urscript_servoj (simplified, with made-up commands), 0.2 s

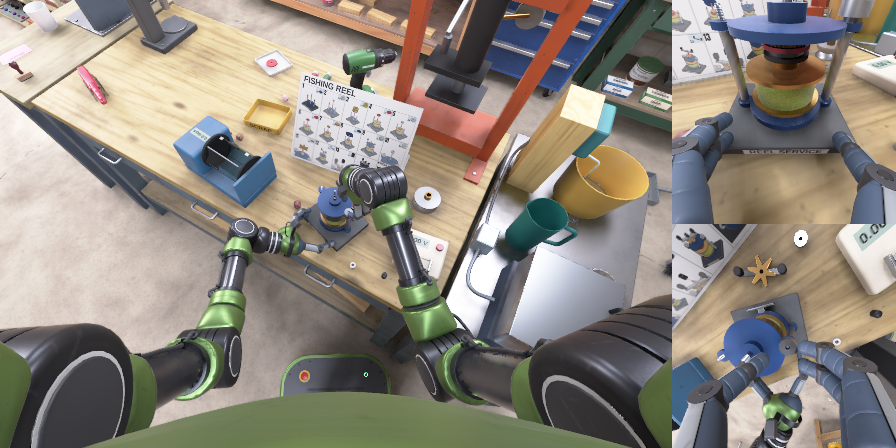R joints -18 2 111 10 -66 167, 530 -49 1072, 12 7 -99, -85 -51 -14, 30, tips 0 -24 145, 12 23 147, -12 23 146. L joints 3 5 66 66 -89 -6, 532 42 934, 57 -69 -45, -79 -61 -7, 109, tips 0 63 146, 12 -63 147, -12 -64 147. Torso joints 816. Base. Camera 94 -2 1802, 46 -1 -89, -2 -100 0
right: servoj([-0.3212, 0.0392, 1.9319, 0.1756, -1.1516, 2.9212])
right: rq_move(194)
right: set_thumb([0.000, -0.024, 0.145])
right: set_index([0.012, 0.023, 0.147])
right: set_middle([-0.012, 0.023, 0.146])
left: servoj([0.0458, 0.0873, 1.1468, 1.1525, -1.5488, -0.1025])
left: rq_move(34)
left: set_thumb([0.000, 0.063, 0.146])
left: set_index([0.012, -0.063, 0.147])
left: set_middle([-0.012, -0.064, 0.147])
set_torso([0.816])
set_base([0.000, 0.000, 0.0000])

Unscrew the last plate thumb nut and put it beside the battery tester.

right: servoj([-0.3171, 0.0308, 1.8843, 0.1837, -1.0984, 2.9063])
left: servoj([0.0394, 0.0881, 1.1301, 1.1304, -1.5330, -0.1081])
left: rq_move(32)
left: set_thumb([0.000, 0.064, 0.146])
left: set_middle([-0.012, -0.063, 0.148])
set_torso([0.815])
set_base([0.000, 0.000, -0.0001])
